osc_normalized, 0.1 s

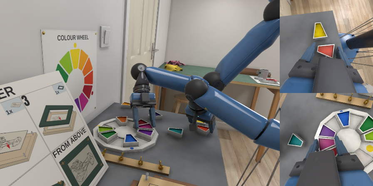R 572 -65 839, -16 60 -79, 97 26 0, 55. L 338 -112 831, -37 -49 -79, -80 60 0, 70. Base. Camera 606 625 1182, -1 -95 -30, -100 -2 7

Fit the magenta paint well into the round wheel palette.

[0.000, 0.000, -0.007, 0.000, 0.000, 0.000, 0.06, -0.003, 0.002, -0.004, 0.000, 0.000, 0.000, -0.49, 0.000, 0.000, 0.000]
